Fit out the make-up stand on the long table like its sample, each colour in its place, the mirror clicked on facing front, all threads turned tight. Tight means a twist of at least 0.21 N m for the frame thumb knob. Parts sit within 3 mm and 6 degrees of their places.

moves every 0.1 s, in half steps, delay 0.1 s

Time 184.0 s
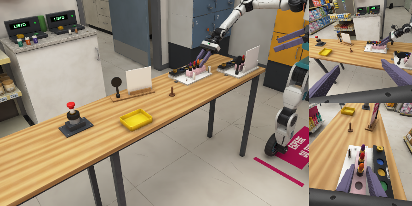C531 R564669643441565452437500577036e658588714 L640605544424550541548500588128e756608505

R526464526501502498516
R531452538501504498500
R532458558504508495520
R527478582505514491500
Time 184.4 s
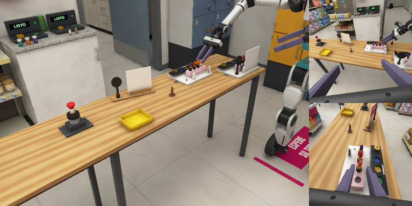C531 R569662649440565453438500578036e662580719 L640605544424550541548500588128e756608505

R525494596506520487500
R524502602506522487500e537462523
R524504602508522488500
R524502602508522488500
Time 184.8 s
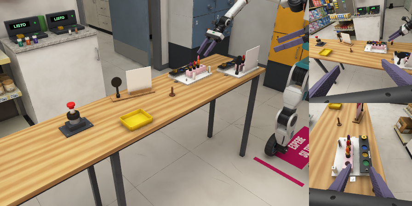C531 R575659669440572465450501586056e670570725 L640605544424550542548500588128e756608505

R521518589508518488500
R514542564505512491500
R508554538504508495500
R502548515
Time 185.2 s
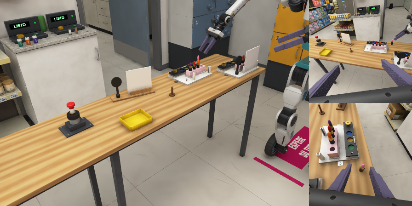C531 R579663688443578476462501592056e674566726 L640605544424550541548500588128e756608505

R499532502
R500514500
hold
hold
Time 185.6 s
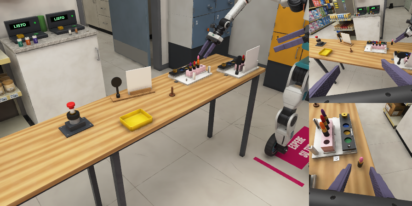C531 R580671690443579477463500593056e671568725 L640605544424550541548500588128e756608505

hold
R488508492
R475518487
R469526483
R467526485
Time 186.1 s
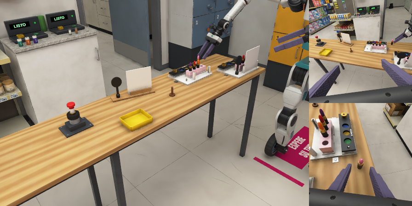C531 R577673689443579478463500593056e669571724 L640605544424550541548500588128e756608505

R470522488
R477518492
R488510497
R496504501
